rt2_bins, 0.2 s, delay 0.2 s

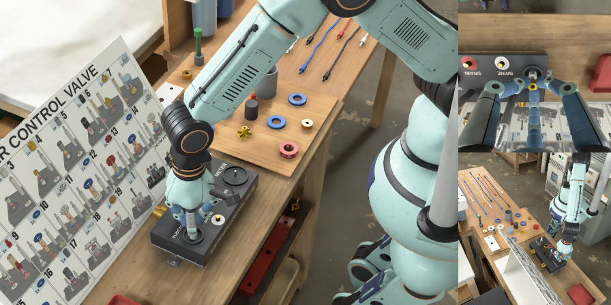R 357 385 99, 0 1 -100, 51 86 0, 11, tips 0 -16 146, 10 5 146, -12 6 146. Base. Camera -49 1047 1067, 31 -63 -71, -89 -45 1

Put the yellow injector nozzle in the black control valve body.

0 128 128 123 128 128 128 255 128 128 128 128 128 128 128 127 128 128 128 128
